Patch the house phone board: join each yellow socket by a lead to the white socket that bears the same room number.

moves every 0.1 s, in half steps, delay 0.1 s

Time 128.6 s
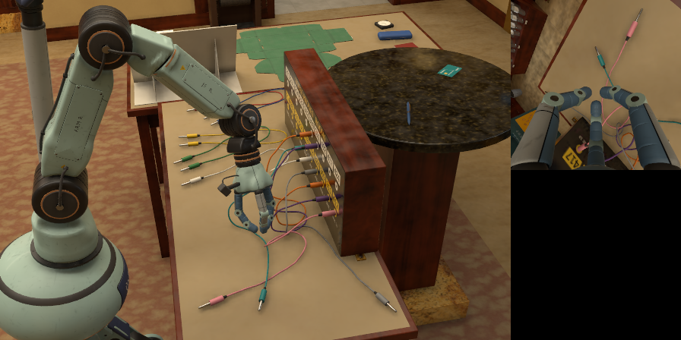C534 R493722522513589456474546585016t500484647i514508647m486508647e421605533

R527568498472554496500
R525574495474552499500
R518578487479542500500
R510580482486530499500
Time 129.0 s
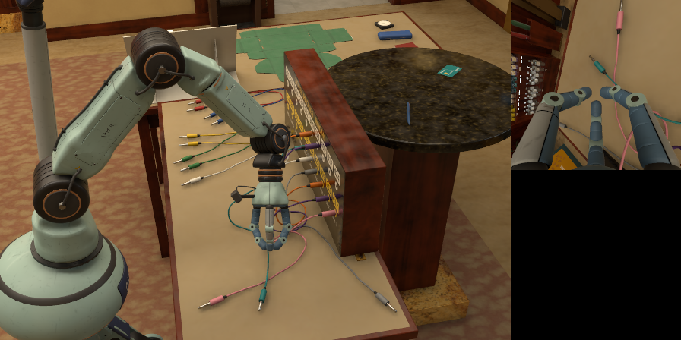C534 R497737521493578438507562578016t500484647i514508647m486508647e443621541

R503564482493516500500
R500546484496506500500
R498528489
R500514496500500500500
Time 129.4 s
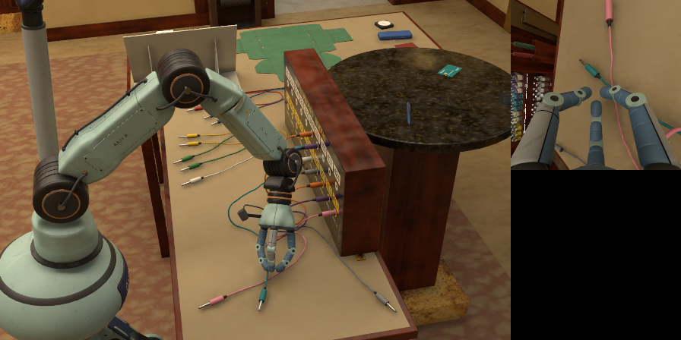C534 R498749517486574434515567572016t500484647i514508647m486508647e454634543

hold
hold
hold
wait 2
R493502488
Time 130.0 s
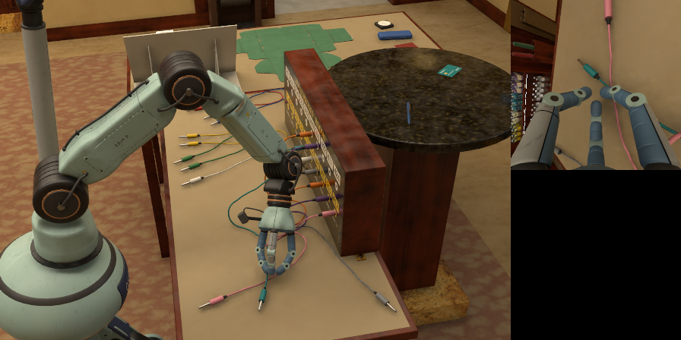C534 R498750516486574434516567573016t500484647i514508647m486508647e455635543

R484504477
R478510466500502500500
R476516463
R484528472
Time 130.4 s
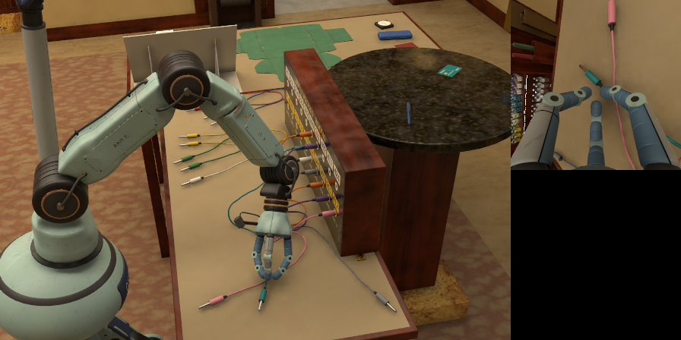C534 R495752512486574435516567572016t500484647i514508647m486508647e455634541

R491534484
R497528495
R500514500
hold
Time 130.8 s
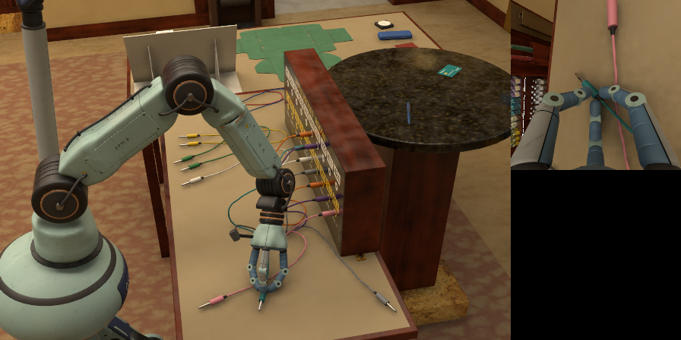C534 R493757508485574434516567572014t500484647i513505646m487506646e457636540

Ri501505501m499504501
Ri501506502m499506502
Ri501507502m498506502
Ri489497497m510497497
Ri479493489m521492489
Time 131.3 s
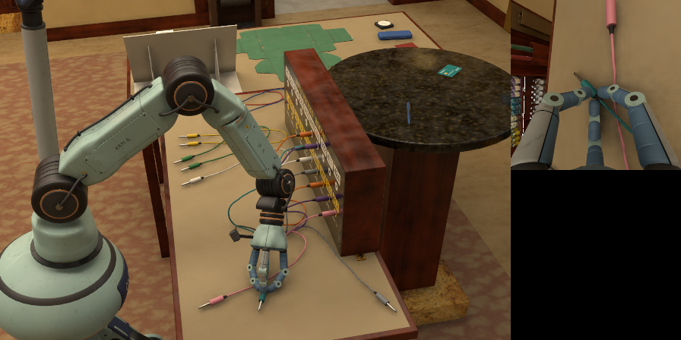C534 R493757508485574434516567572013t500484647i513504645m487504645e457636540

Ri481493490m519493490
Rt500502500i485496492m515496492
Rt500503499i485498493
Ri486498493m514498493
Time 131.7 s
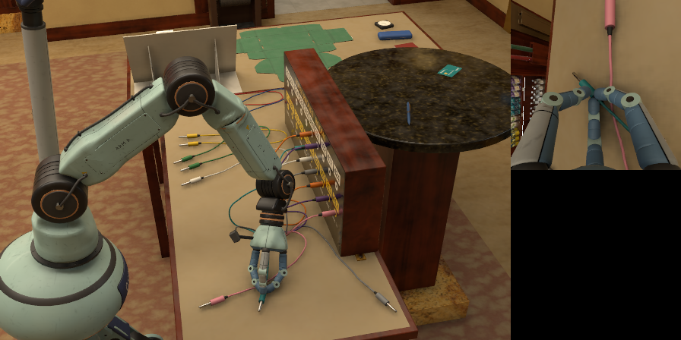C534 R493758508485574434516567572007t500482647i508501644m492501644e457637540

hold
hold
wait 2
R500486500
R499466503498496501500
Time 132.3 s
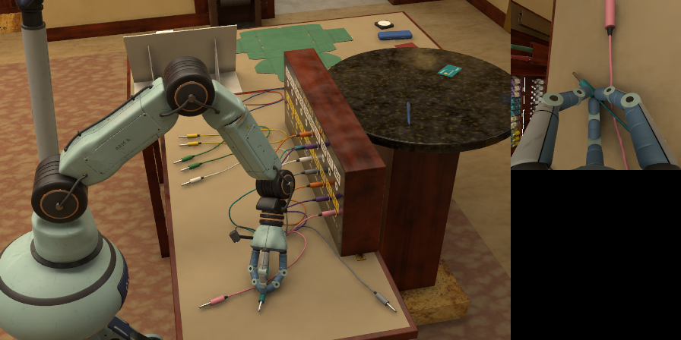C534 R493758508485574434516567572007t500483647i508501644m492501644e457637540

R498438513500490504500
R499414526501480509500
R497408546499466514500t500501500
R495412563498452520500
